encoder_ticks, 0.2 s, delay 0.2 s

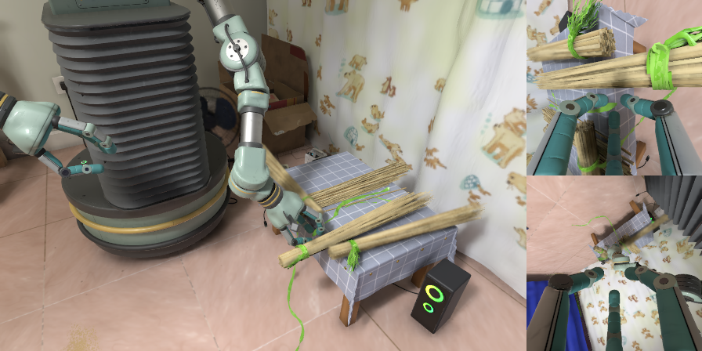R joints 39 51 -52 111 -106 63 92, 449 -120 529, 13 76 -64, -40 63 67, 36, tips 0 -26 147, 22 13 147, -22 13 147. L joints 56 6 -122 33 -148 71 -25, 576 285 247, 27 59 -76, 41 -79 -46, 22, tips 0 19 146, 16 -9 146, -17 -10 146. Torso joints 25. Camera 1063 -102 834, -74 38 -56, 47 88 -2
2493,2633,1460,3314,843,2768,3094,36,0,-26,147,22,13,147,-22,13,147,2682,2114,662,2422,361,2854,1761,22,0,19,146,16,-9,146,-17,-10,146,25

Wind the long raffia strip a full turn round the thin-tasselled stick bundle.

2493,2633,1460,3314,843,2768,3094,36,0,-26,147,23,13,147,-23,13,147,2671,2107,668,2391,367,2836,1751,22,0,19,147,16,-10,146,-17,-10,146,25
